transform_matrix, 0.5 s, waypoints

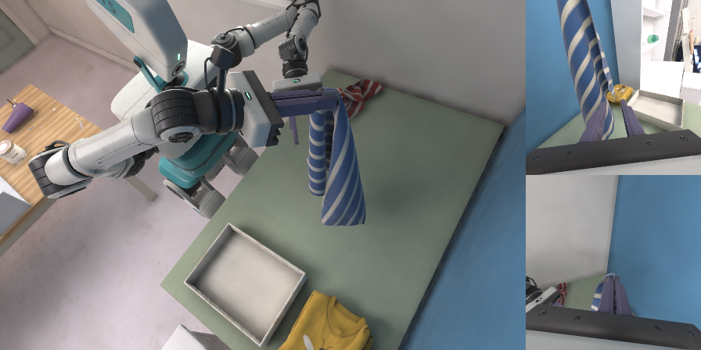R 570 6 585, 49 77 -41, 84 -54 0, 2. L 463 65 331, 58 -73 -34, -78 -62 0, 34. Base. Camera 770 -321 1004, -43 30 -85, 80 57 -20
right matrix: 0.217 0.843 0.492 0.570 0.343 -0.538 0.770 0.006 0.914 0.002 -0.406 0.585; gripper: 0.002
left matrix: 0.217 -0.782 0.585 0.463 -0.266 -0.624 -0.735 0.065 0.939 0.004 -0.343 0.331; gripper: 0.034
base: 0.000 0.000 0.000

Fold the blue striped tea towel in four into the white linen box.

right matrix: 0.217 0.843 0.492 0.570 0.342 -0.538 0.771 0.006 0.914 0.001 -0.405 0.585; gripper: 0.000
left matrix: 0.212 -0.792 0.572 0.474 -0.270 -0.610 -0.745 0.027 0.939 0.004 -0.343 0.326
